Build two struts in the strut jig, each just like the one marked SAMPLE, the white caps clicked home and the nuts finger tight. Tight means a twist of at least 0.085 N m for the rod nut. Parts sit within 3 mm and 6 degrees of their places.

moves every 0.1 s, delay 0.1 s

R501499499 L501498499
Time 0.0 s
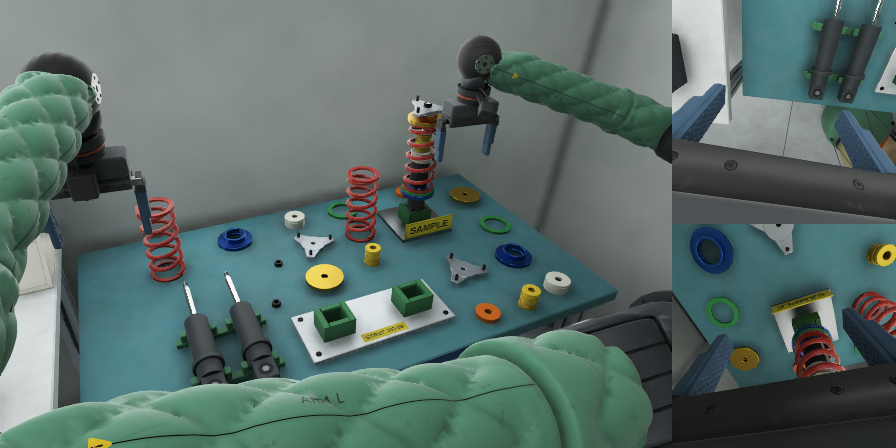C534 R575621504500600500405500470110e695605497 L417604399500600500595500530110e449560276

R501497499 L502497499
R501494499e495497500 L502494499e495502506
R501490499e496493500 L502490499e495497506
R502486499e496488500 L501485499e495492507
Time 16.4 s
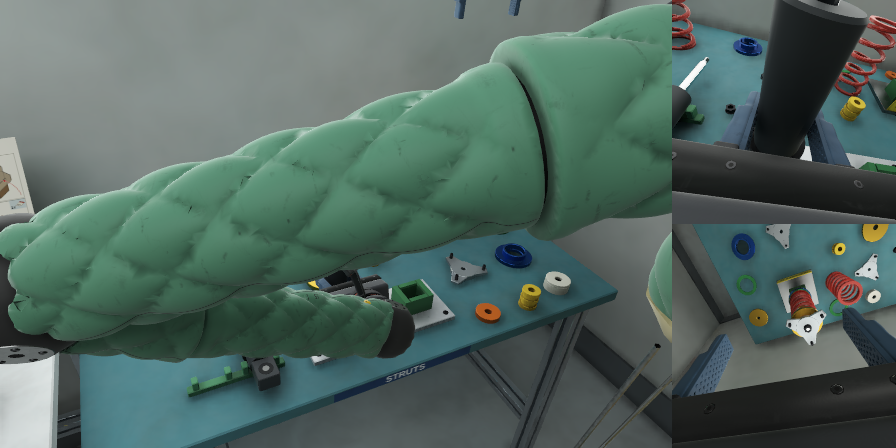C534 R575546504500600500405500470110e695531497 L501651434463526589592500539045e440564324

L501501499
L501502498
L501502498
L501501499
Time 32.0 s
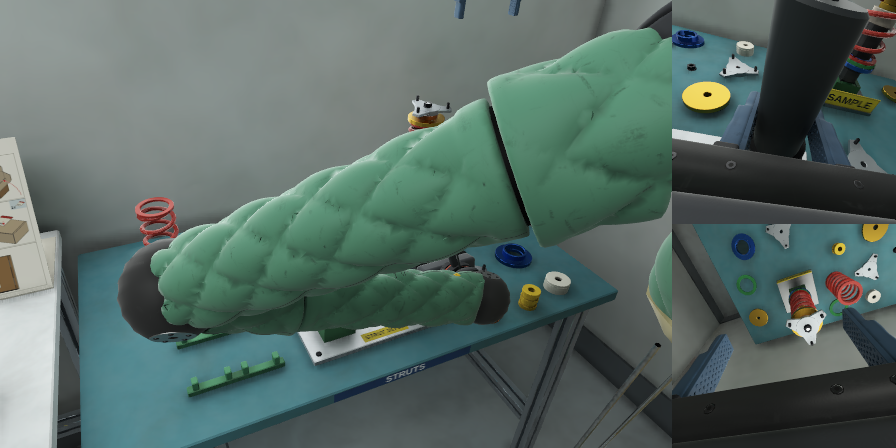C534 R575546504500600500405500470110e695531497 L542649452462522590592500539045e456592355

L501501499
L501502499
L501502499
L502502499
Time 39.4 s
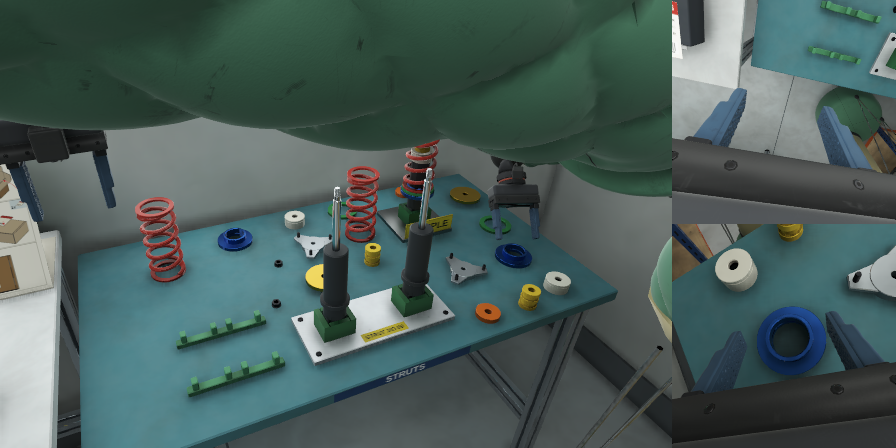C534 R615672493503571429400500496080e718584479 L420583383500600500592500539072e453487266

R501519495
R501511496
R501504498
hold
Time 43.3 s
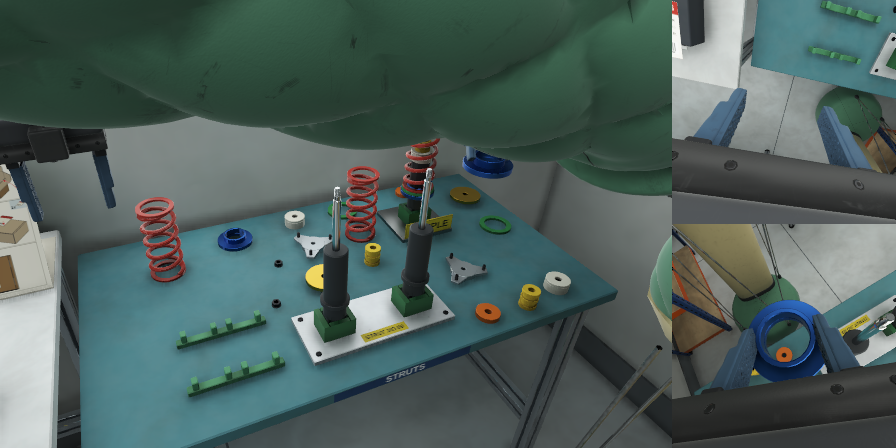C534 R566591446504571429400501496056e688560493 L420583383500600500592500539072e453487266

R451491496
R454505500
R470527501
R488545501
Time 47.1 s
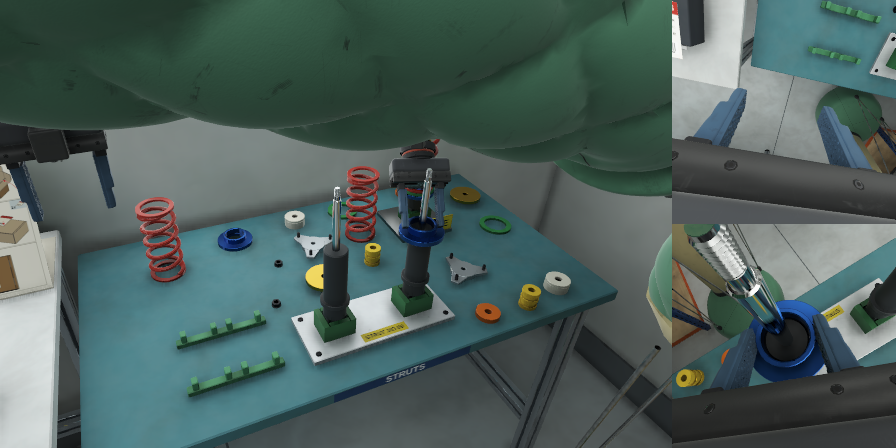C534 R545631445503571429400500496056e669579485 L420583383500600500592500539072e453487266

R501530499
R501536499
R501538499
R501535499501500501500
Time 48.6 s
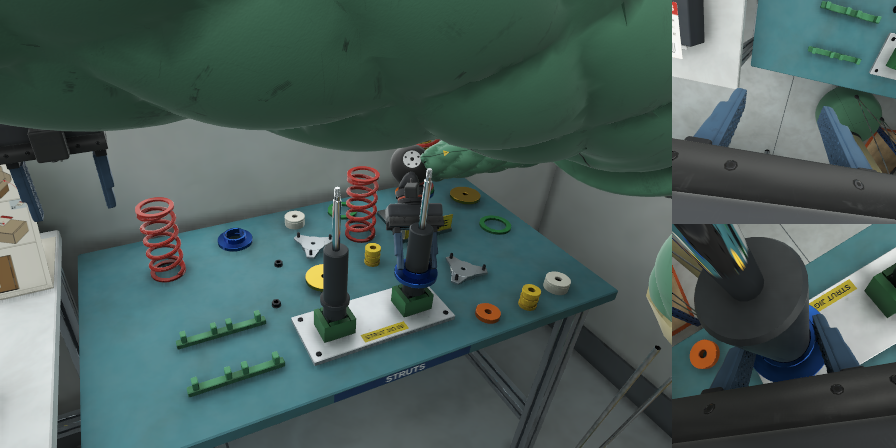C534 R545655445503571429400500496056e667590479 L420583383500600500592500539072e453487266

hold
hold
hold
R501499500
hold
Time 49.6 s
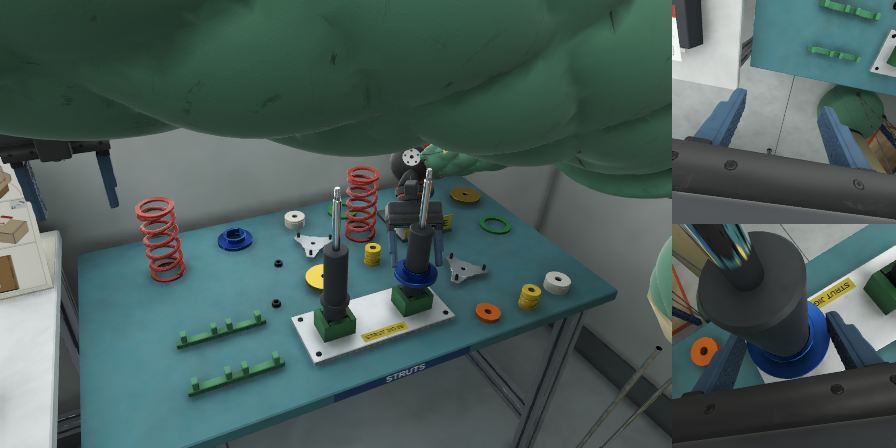C534 R545654448503571429400500496080e667589479 L421584385501600498594500535074e452488267

R506480540 L510524540493515498500
R519470528 L511527544492517499500
R532464510 L512526543492517499500
R541460497 L514525542492518500500
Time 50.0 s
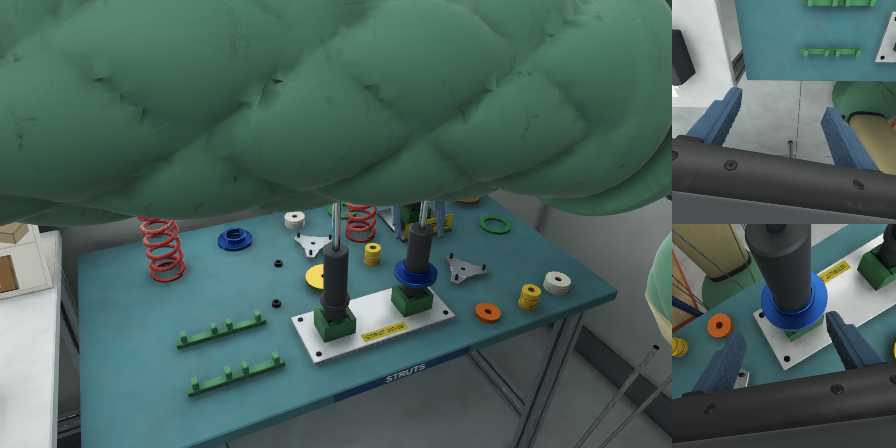C534 R551643461503571430400500496080e674582484 L425597405502599486599499511080e439515288

R543460493 L512524542492518501500
R543459494 L511526543492518501500
R541460498e534481507 L510526544492517501500
R539461503e532480506 L509527544492517502500
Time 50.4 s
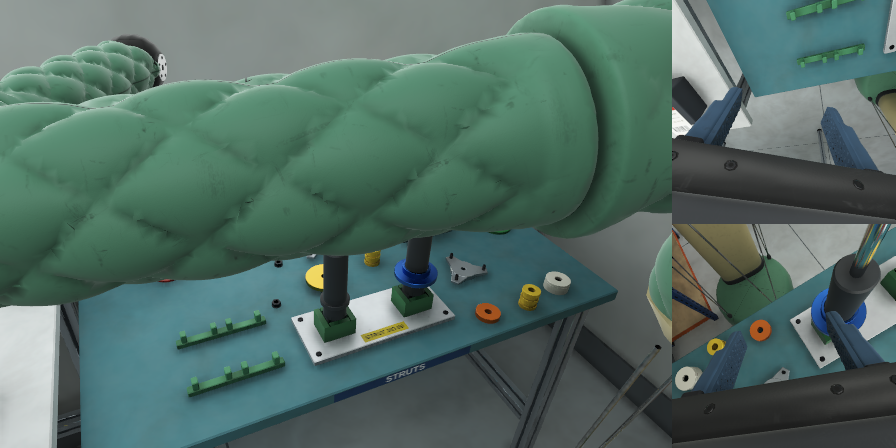C534 R567629459503571430400500496080e689577487 L429606420498597476599500489080e436536304

R539460507e532480505 L509527545492517502500e505551564
R540459510e532480504 L510527545492518503500
R539459512 L510525545492518504500
R536460516 L509525544493517504500
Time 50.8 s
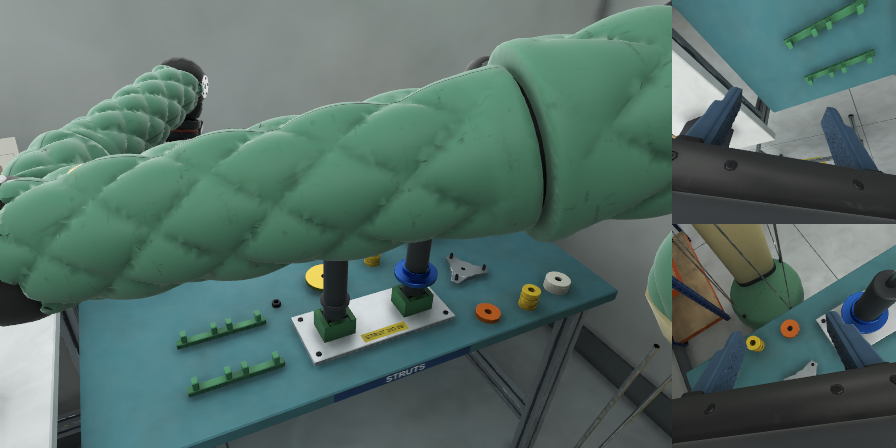C534 R582613463503571430400500496080e706567489 L432618439488594467593499464080e438557327

R536461519 L508526545493517504500
R533462523 L507525544494518505500
R532464524 L508526545494518506500
R525470521e513482501 L508525545494518506500
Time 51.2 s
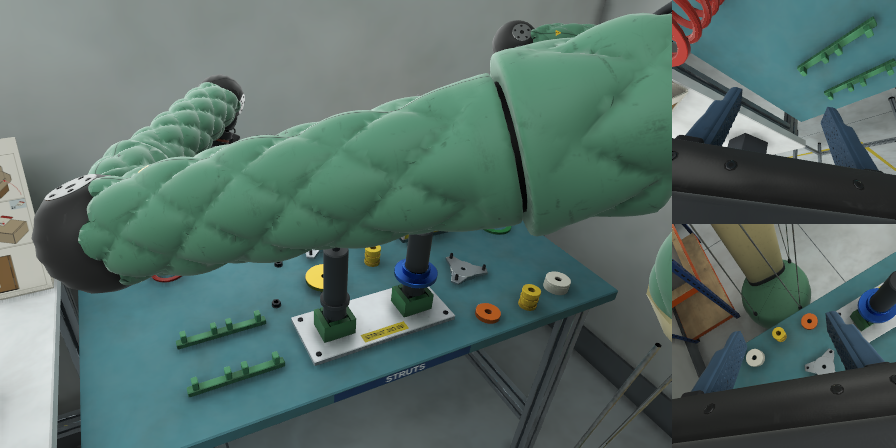C534 R597597471503571430400500496080e719559488 L436630458474589462582499442080e444568350

R518478515 L508525546494518506500
R510487507 L507525546495518507500
L507526547496518507500
L508526547496518507500
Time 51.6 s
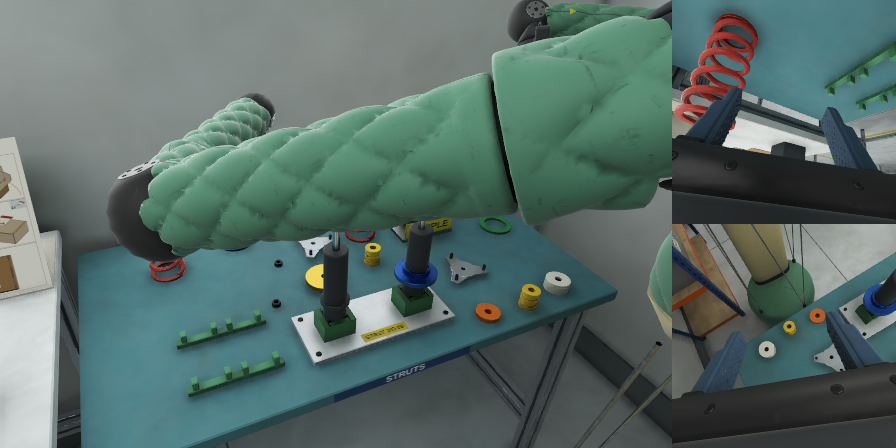C534 R603590477503571429400500496080e725552488 L439641478457583463565499424080e452575370

R501499499 L507524546496518508500
L508524547497518508500
L507525547497518508500e533507550
L505528540498516507500
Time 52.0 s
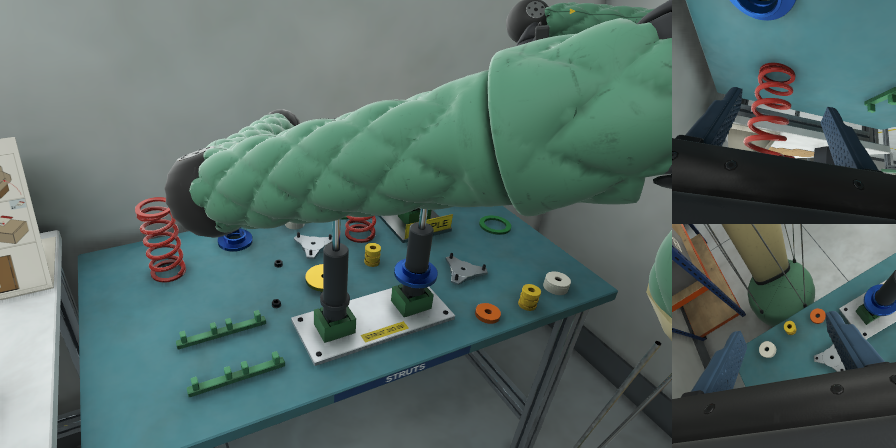C534 R603590477503571429400500496080e725552488 L443653498441576471544499410080e462579388

L501528530499512506500
L497527516500507503500
L495522505
L496513499
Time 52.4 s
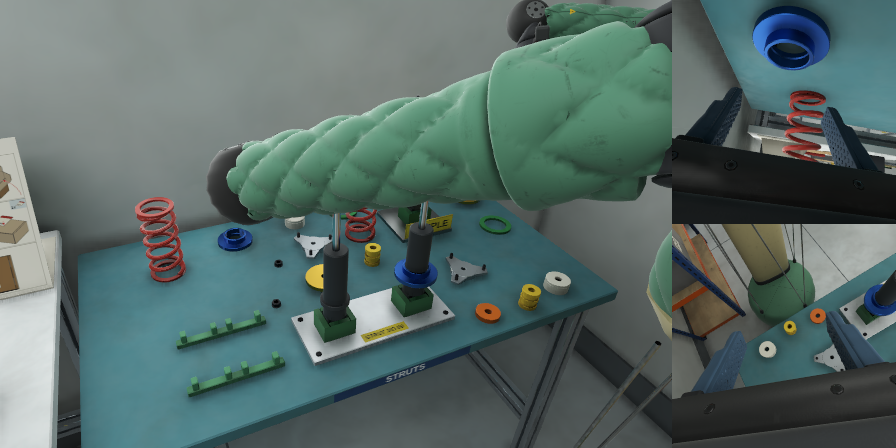C534 R603590477503571429400500495080e725552488 L443665509433571478531499405080e472582400

L499504498
hold
hold
hold
hold
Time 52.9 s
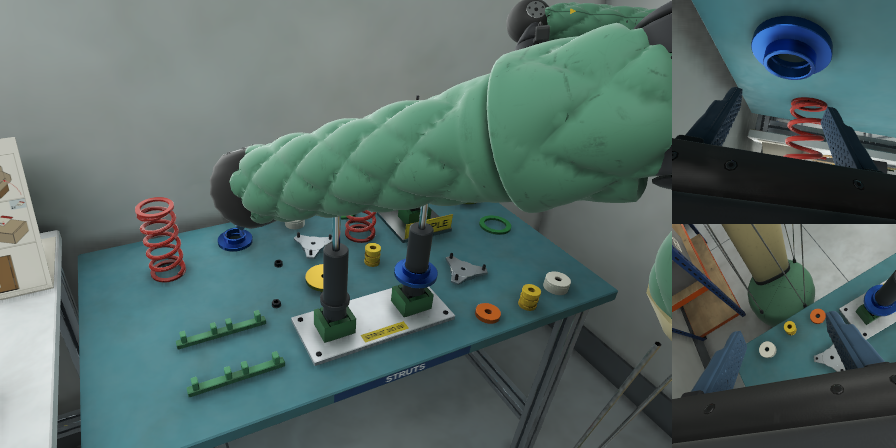C534 R603590477503571429400500496080e725552488 L442667509433571479530500405080e473583401

hold
R501499500
hold
R501499499
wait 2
L498507498
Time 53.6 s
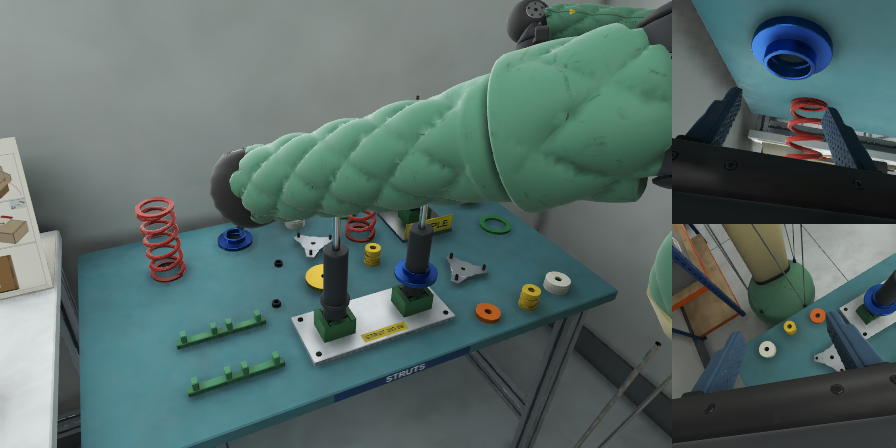C534 R603590477503571429400500495080e725553488 L442667509433571479530500405080e473583400

L495517498
L494524497
L495524498500501501500
L496518497
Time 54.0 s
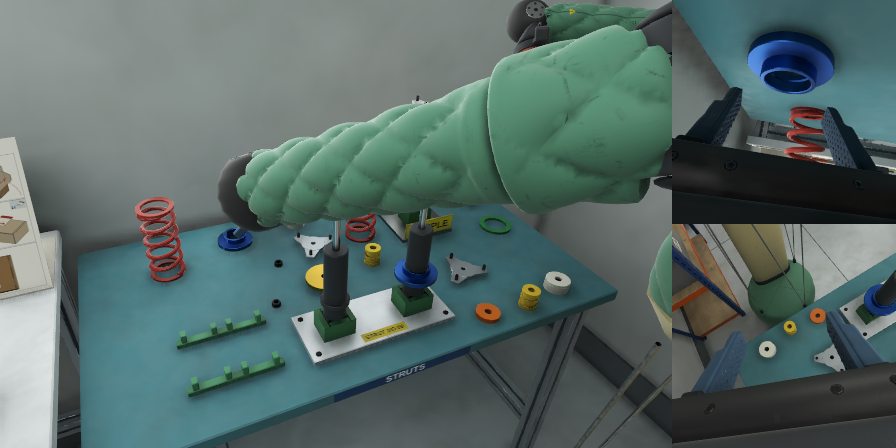C534 R603590477503571429400500495080e725553488 L440674509433571479530500405080e476586402

L499509498
L500502499
hold
L501498499
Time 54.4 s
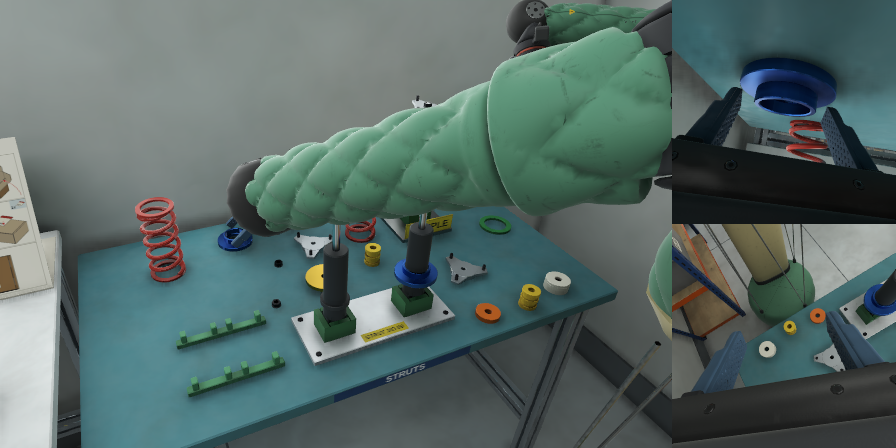C534 R603590477503571429400500495080e725553488 L439680508432570479530500404080e478588403

hold
L501498499500500500460
L501498499500500500460
L501498499500500500460
L501498499500500500460
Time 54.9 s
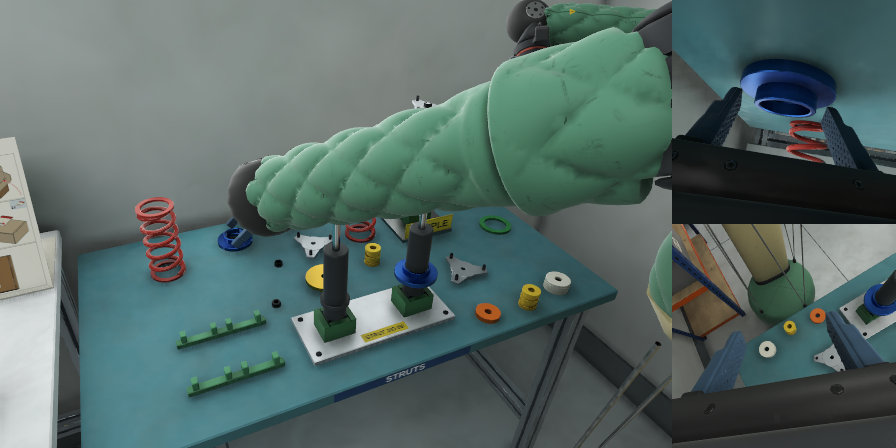C534 R603590477503571429400500496080e725553488 L439680508432571479530500404072e478588403

L501498499500500500460
L501497499500500500490
L501497499500500500490
L500498499500500500490
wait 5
L502486498500499500500
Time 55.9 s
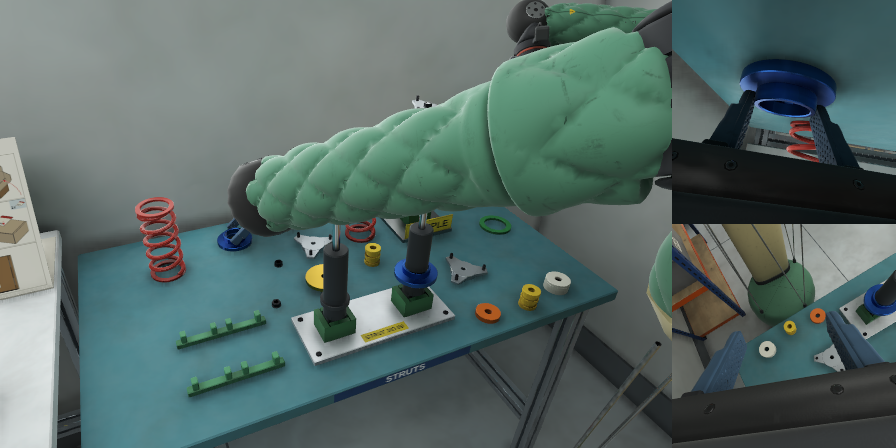C534 R603590477503571429400500495080e725553488 L439680508432571479529500404056e478588403

L503473495500498500500
L506459488501494500500e489486497
L510453478500490500500
L513451470500486500500
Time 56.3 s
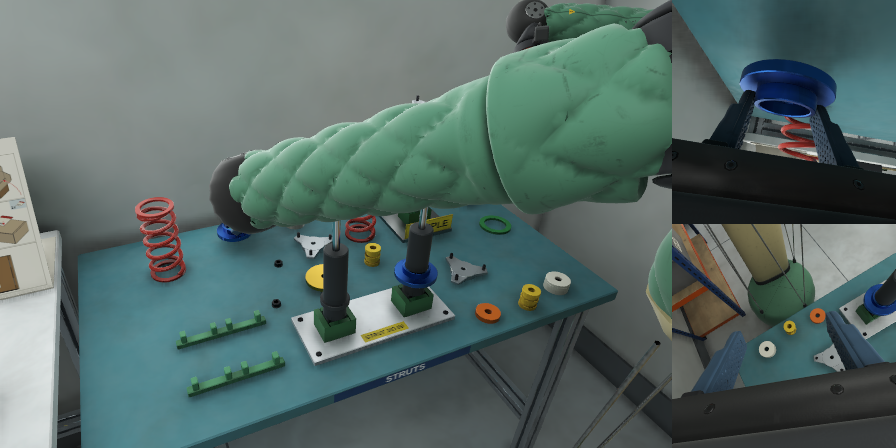C534 R603590477503571429400500495080e725552488 L441666503434571474537500407056e470583397

L517454465500483500500
L518455462499481500500
L518457463499482500500
L517460467499483500500e489485495
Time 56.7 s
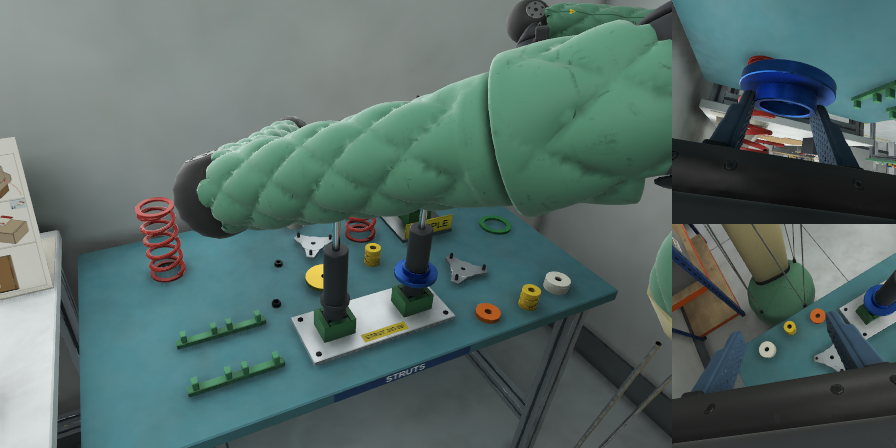C534 R603590477503571429400500496080e725552488 L447650491441571461555500417056e464580390

L515465471499485500500e484462503
L514466473499486500500e481444509
L515463470500485500500e481438507
L516461468500483500500e484440503
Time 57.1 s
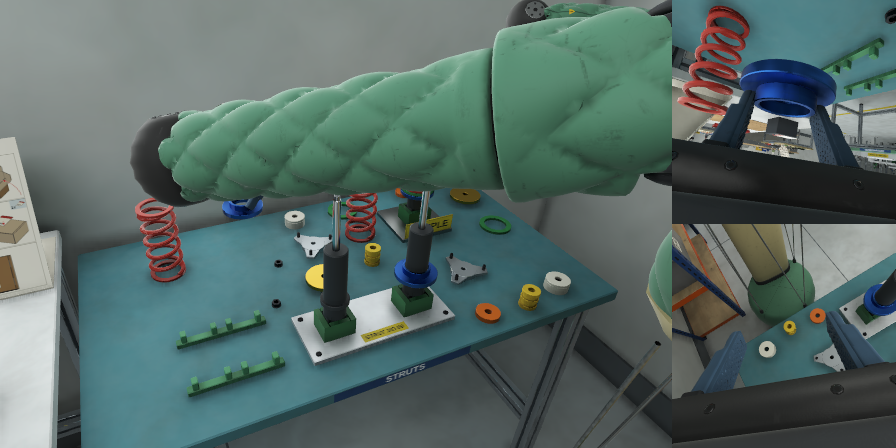C534 R603590477503571429400500496080e725553488 L453635477451571449573501432056e453559385

L517458465500482499500e487444502
L519455463499481499500e488445496
L519455463499481499500e490450493
L520454463499480500500e492455492
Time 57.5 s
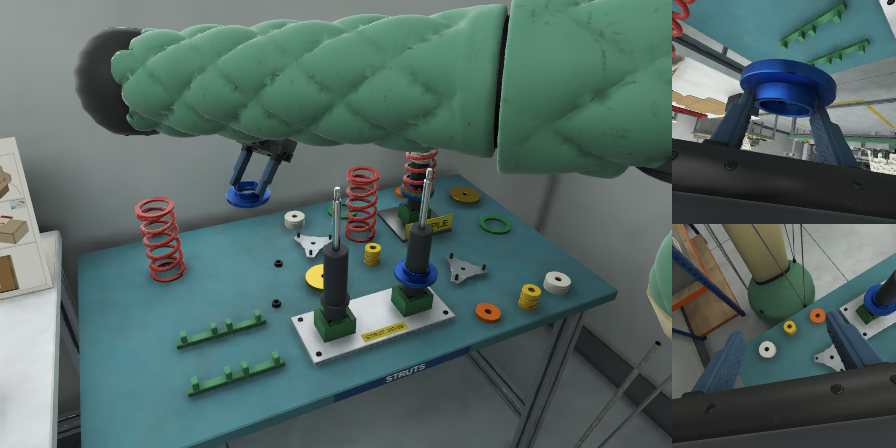C534 R603590477503571429400500495080e725552488 L459620464464571439586500449056e447541382

Re494503501 L522455464500480500500e493459488
Re494504501 L525457465500481500500e494460488
L528459465499480500500e497458490
L531462467499480500500e497465487
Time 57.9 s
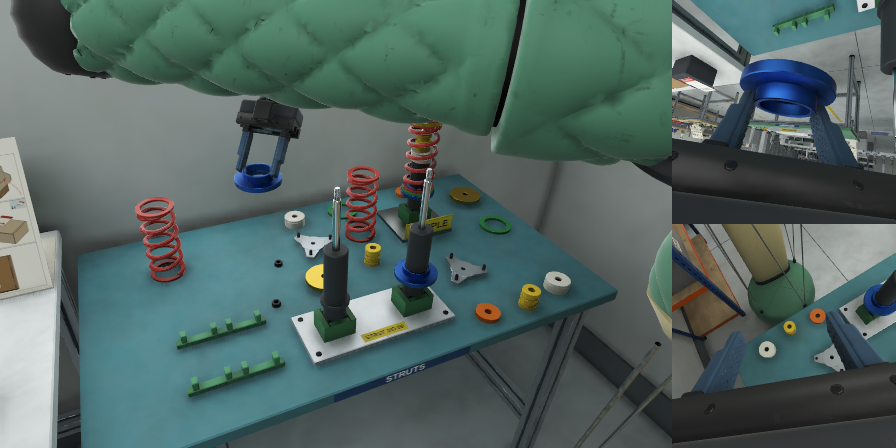C534 R603590477503571429400500496080e725553488 L468603449481571432597500474056e442522373

L534466469500480500500e496481484
L538470470500480499500e495492481
L542476473499480499500e496498485
L547481476499479500500e498499491
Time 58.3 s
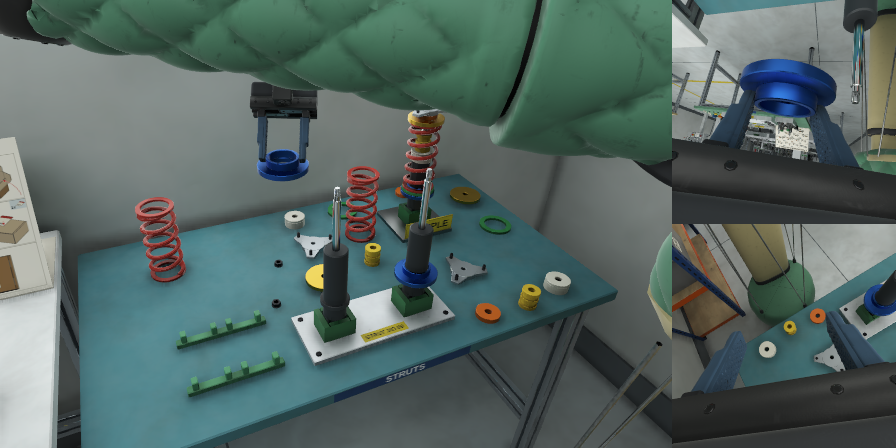C534 R603590477503571429400500496080e725553488 L482591436501571430600500501056e439512362

L551492480499481500500e499502497
L551505483500483499500e500505501
L536525490500488499500e502511511
L518543496e503516518
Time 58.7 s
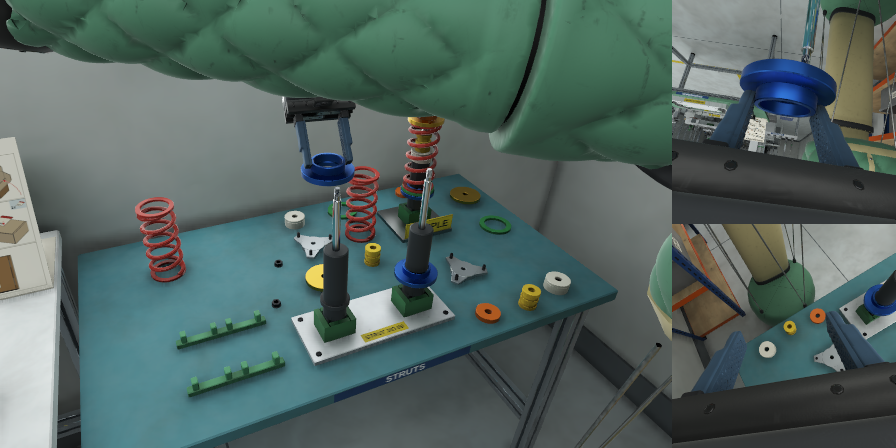C534 R603590477503571429400500495080e725553488 L501590428518571432597500526056e438512357

L506554499
L501555499500499500500
L501551499
L501543499
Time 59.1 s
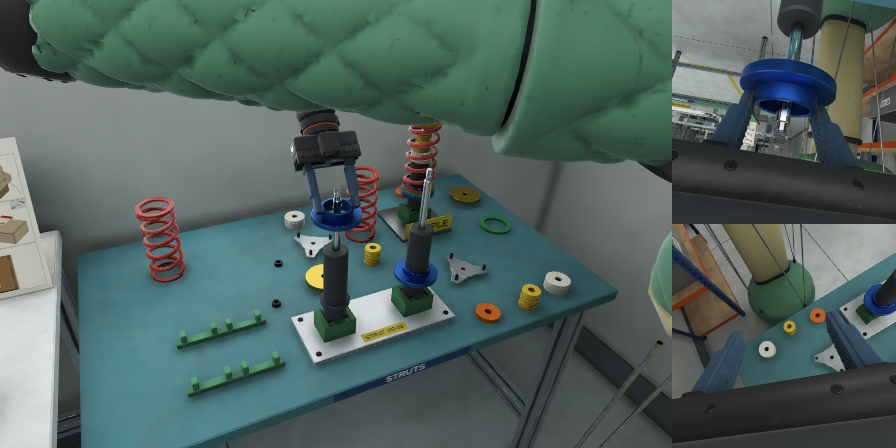C534 R603590477503571429400500495080e725553488 L503615428521570432596500530056e439522363

L502531498
L502517499
L502507499
hold
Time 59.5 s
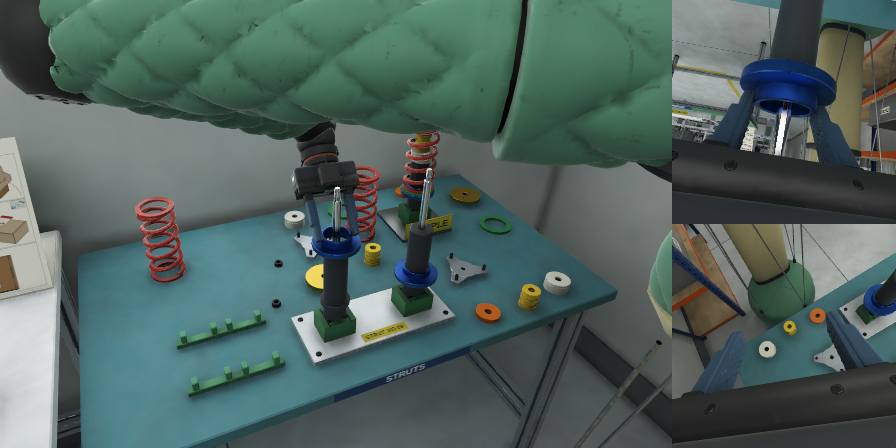C534 R603590477503571429400500495080e725553488 L504625427521570432596500530056e439526365

hold
hold
L501499500
L501501500
L501503500500500501500
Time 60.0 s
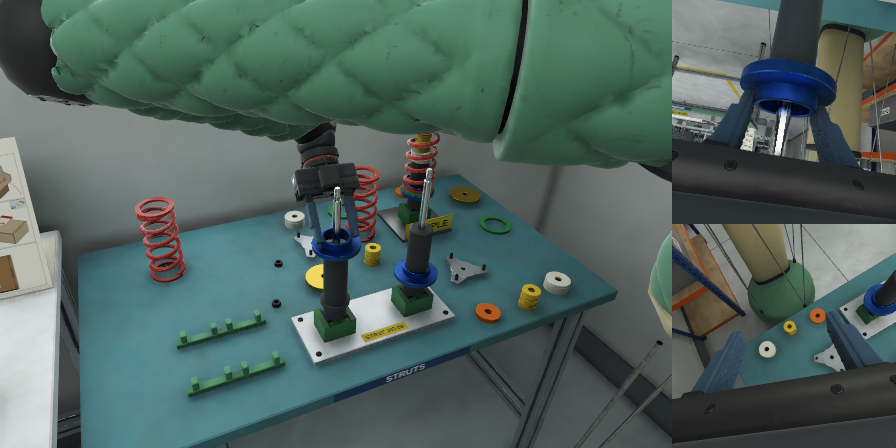C534 R603590477503571429400500495080e725553488 L504625428521570432596500529056e439526365

L501504500
L501504500
L501504499
L501503499
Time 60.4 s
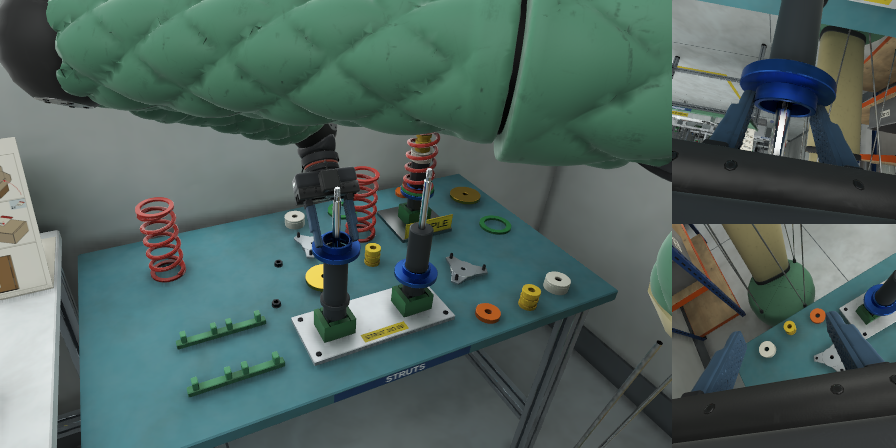C534 R603590477503571429400500495080e725553488 L504628428521570432596500529056e440527367

L501503499
L501502500
hold
hold
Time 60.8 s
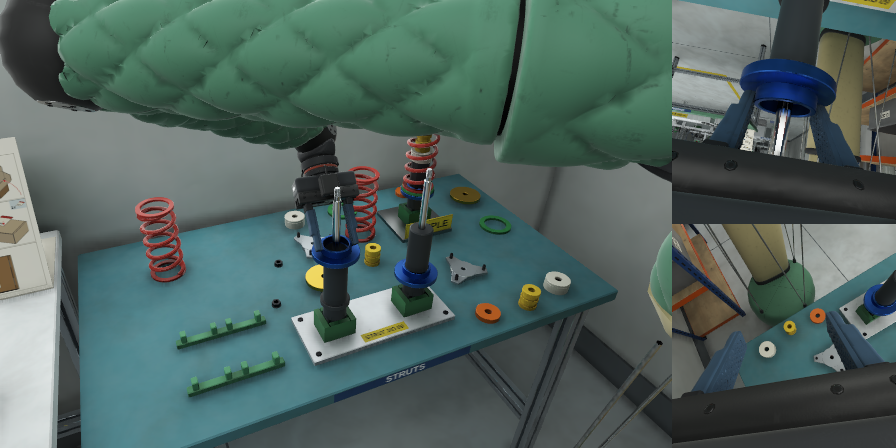C534 R603590477503571429400500495080e725553488 L503630428521570432596500530056e440528367

hold
L501508499
L501519499
L501530499
L501536500
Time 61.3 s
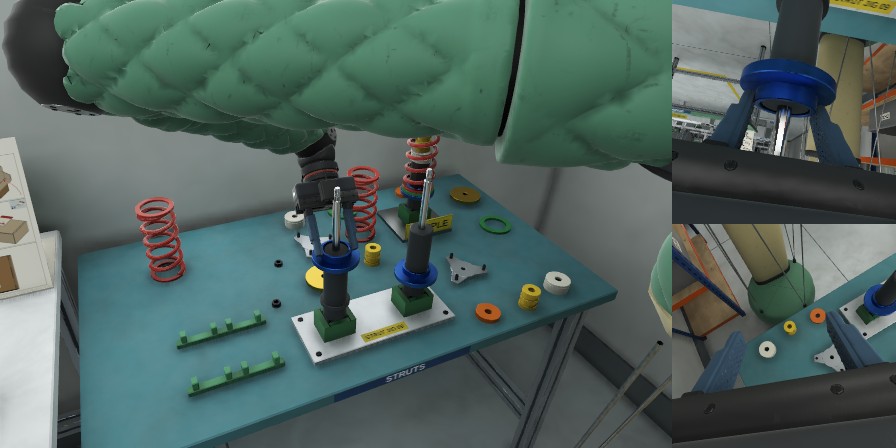C534 R603590477503571429400500496080e725553488 L504634428521570432596500529056e441530368

L502539499e509520521
L501535499501500500500e508517518
L501526499e507514515
L501516499
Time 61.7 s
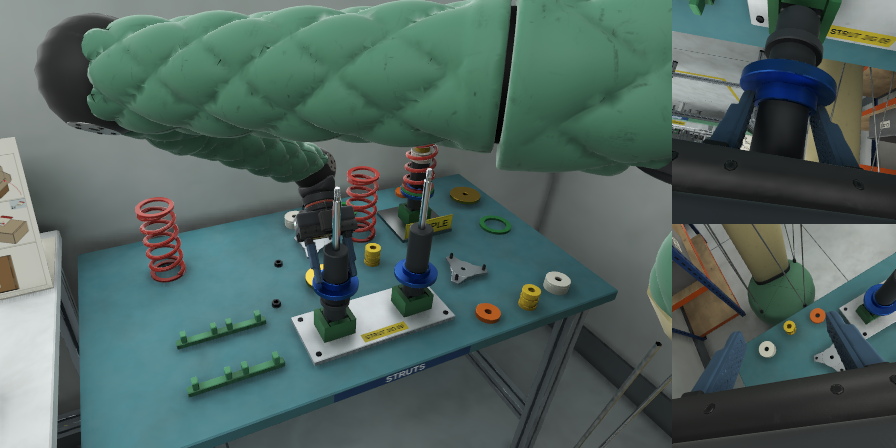C534 R603590477503571429400500495080e725553488 L504650428521570432596500529056e443537374

L502508499
L501504500
L501501500
hold
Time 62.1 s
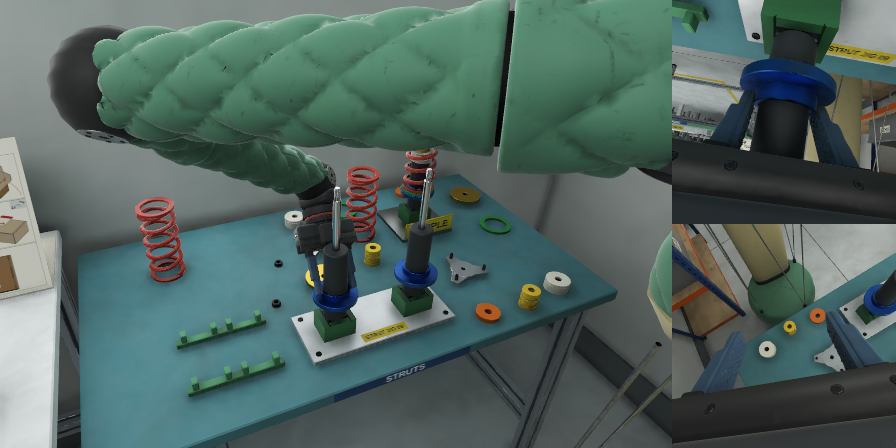C534 R603590477503571429400500495080e725553488 L504655428521571432596500529056e444540375

hold
hold
L501499499500500500524
hold
hold
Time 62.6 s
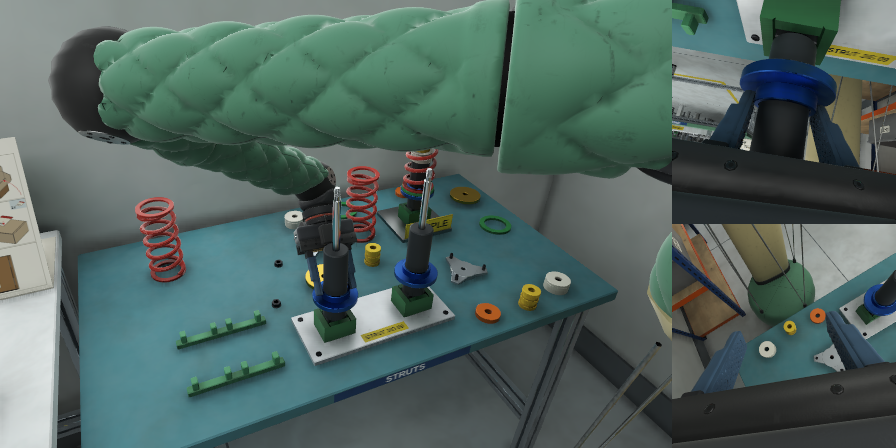C534 R603590477503571429400500495080e725553488 L504656428521571432596500529064e444540375

hold
hold
hold
R503507506500500500528 L498494511
R504517513 L493489523
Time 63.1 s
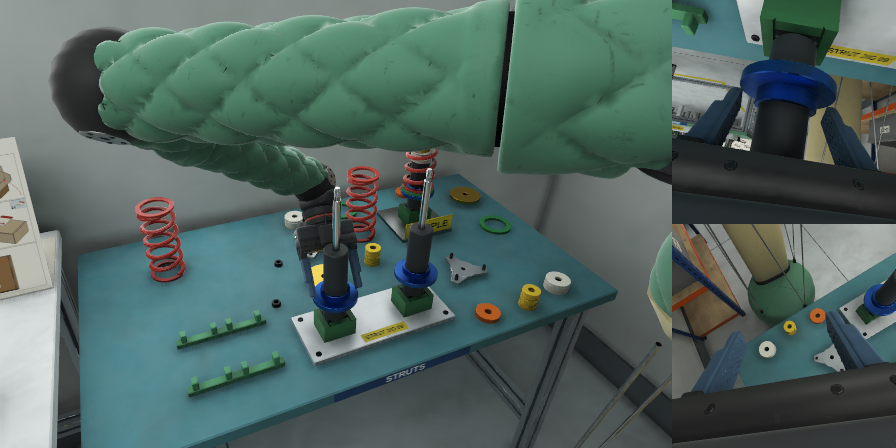C534 R603590477503571429400500495080e725553488 L503656428521570432596500529080e444540375

R506530522e494511499 L486482535
R507537529e492513499 L479476536
R507540531e489515499 L473468519
R507542531e487517499 L466463496
